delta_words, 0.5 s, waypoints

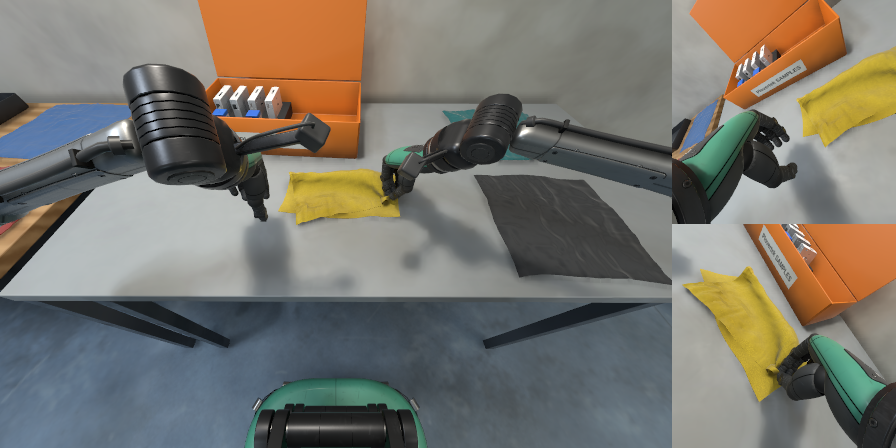R 122 346 335, 0 100 -1, -51 1 86, 0, tips 15 46 121, 18 58 125, 4 55 124, -12 51 122, -28 53 109. L -126 286 257, -1 100 0, 23 0 -97, 35, tips 15 -22 124, 21 -72 125, 4 -72 125, -13 -72 122, -28 -74 109. Base. Head 0 38. Camera 369, 0 80 60, 100 0 0

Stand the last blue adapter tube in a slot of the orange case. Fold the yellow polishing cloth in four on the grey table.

R right 1 near 9 tipaway 0t505523487i502482492m500493497r500501500l500501500 L left 8 up 1 near 2 tipaway 0 open 1t500500500i500500500m500500500r500500500l500500500 B500500500 E501500
